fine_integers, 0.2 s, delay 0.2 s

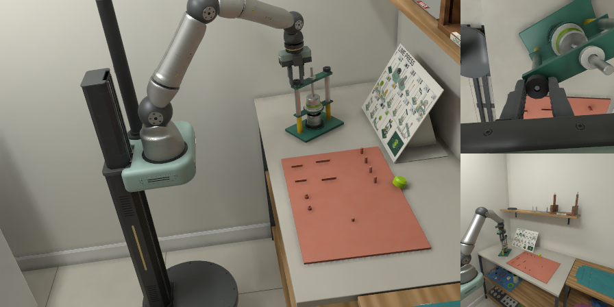R 548 184 239, 0 1 -100, 99 12 0, 28. Base. Camera 310 -1575 1086, -2 84 -54, 99 -6 -13
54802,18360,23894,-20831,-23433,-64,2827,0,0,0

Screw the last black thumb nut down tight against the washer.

54794,18362,23894,-29266,-11311,-107,2019,0,-13,0
